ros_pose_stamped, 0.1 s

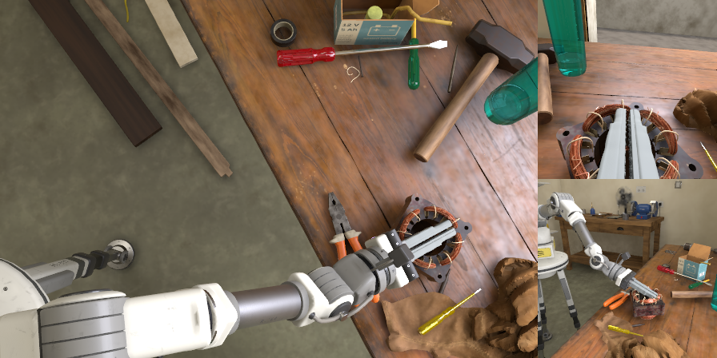R 439 -725 839, 63 -69 -36, -74 -68 0, 3. Camera 311 -466 1693, 14 5 -99, 30 -96 0
pose: {position: {x: 0.4390, y: -0.7249, z: 0.8392}, orientation: {x: 0.754, y: -0.332, z: 0.519, w: 0.228}}
gripper: {position: 0.0033}

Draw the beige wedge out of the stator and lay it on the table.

pose: {position: {x: 0.4394, y: -0.7260, z: 0.8454}, orientation: {x: 0.758, y: -0.335, z: 0.512, w: 0.226}}
gripper: {position: 0.0003}
